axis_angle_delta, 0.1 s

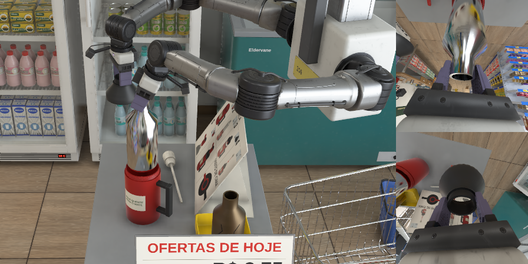R 609 -294 365, 0 0 -100, 9 -100 0, 53. L 615 -31 423, 38 -18 -91, 43 90 0, 44. Base. Camera 958 1407 1281, -29 -79 -54, -95 32 4

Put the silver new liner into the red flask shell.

right position: 0.0 0.0 0.1; gripper: 4.3
left position: 0.1 0.0 -1.2; rotation: 0.00 0.00 1.00 4.0; gripper: 3.4
